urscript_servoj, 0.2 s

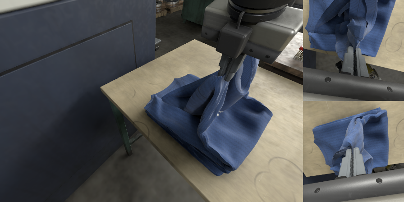R joints 106 52 -83 93 -80 107 91, 459 -269 1083, 4 1 -100, -74 -67 -3, 3. L joints 123 -6 -94 88 -68 75 46, 348 -150 1080, 18 -16 -97, -72 -70 -1, 3. Torso joints 386. Base. Head 0 49. Camera 118 0 1256, 66 0 -75, 0 -100 0
servoj([1.8486, 0.9070, -1.4530, 1.6266, -1.3933, 1.8599, 1.5880]) # right
rq_move(248) # right
servoj([2.1446, -0.1008, -1.6429, 1.5282, -1.1783, 1.3172, 0.8110]) # left
rq_move(247) # left
set_torso([0.386])
set_base([0.000, 0.000, 0.0000])
set_head([0.0003, 0.8497])

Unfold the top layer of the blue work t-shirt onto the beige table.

servoj([1.8430, 0.8987, -1.4556, 1.6193, -1.3984, 1.8536, 1.5873]) # right
rq_move(253) # right
servoj([2.1225, -0.0802, -1.6644, 1.5437, -1.1998, 1.2963, 0.8053]) # left
rq_move(250) # left
set_base([0.000, 0.000, -0.0001])
